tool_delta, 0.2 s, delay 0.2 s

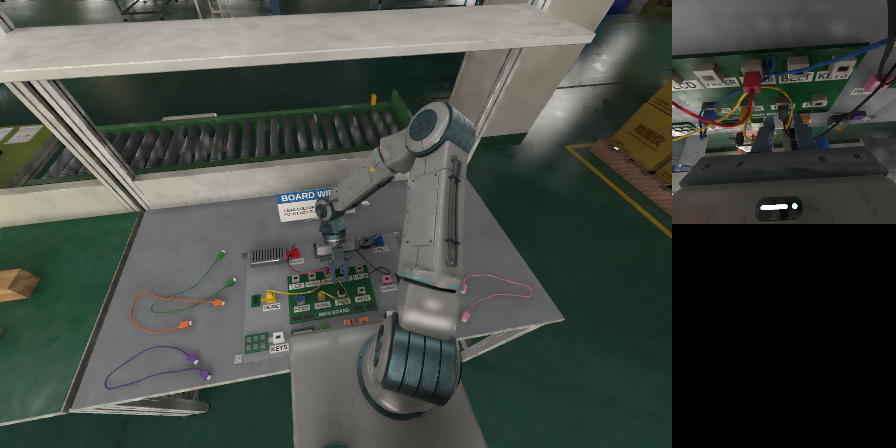R 13 730 350, 13 79 -60, 98 -1 20, 27. Base. Camera 802, 0 79 61, 100 0 0

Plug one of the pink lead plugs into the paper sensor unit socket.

R478519455483506476500 B500500500
